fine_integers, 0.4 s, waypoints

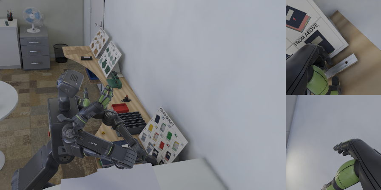R 139 -298 1511, 32 76 56, 75 -56 34, 96, tips 15 -12 123, 21 106 124, 4 106 125, -13 107 122, -28 104 102. L 529 -200 803, 1 0 -100, -100 3 -1, 17, tips 17 -25 107, 17 -70 107, 6 -44 75, -10 -40 66, -22 -39 60. Base. Camera -91 -1352 2117, 35 80 -50, 93 -34 10
13950,-29834,151130,-8562,-8789,-21528,9600,1495,-1203,12306,2111,10564,12424,395,10632,12533,-1254,10668,12163,-2814,10436,10223,52894,-20038,80289,-21771,22516,-166,1702,1661,-2455,10674,1694,-6952,10743,617,-4361,7451,-1011,-4029,6595,-2154,-3892,5958,0,0,0

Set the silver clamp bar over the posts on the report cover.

13835,-29816,151147,-8566,-8806,-21527,9600,1492,-1200,12307,2112,10562,12425,393,10631,12533,-1256,10666,12164,-2815,10434,10224,52942,-19979,79995,-21824,22508,86,1708,1664,-2446,10676,1694,-6953,10843,633,-4371,7431,-968,-4044,6569,-2086,-3878,5872,21,-16,-3
